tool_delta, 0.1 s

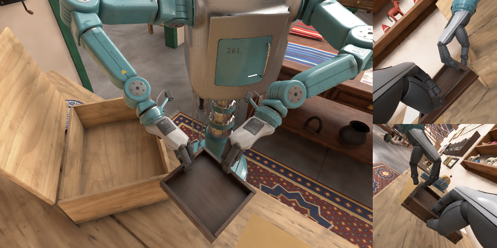R -4 486 340, 26 94 -21, 58 -33 -74, 5, tips 14 39 123, 21 58 126, 4 60 125. L 108 469 322, -26 93 -25, 67 36 64, 10, tips 16 -34 124, 18 -58 125, 5 -59 125. Camera 661, 0 71 71, 100 0 0

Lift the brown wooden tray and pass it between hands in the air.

R496488488500498502495t505527488i498478490m500491495 L501492472500500500516t500510500i501489500m500491500
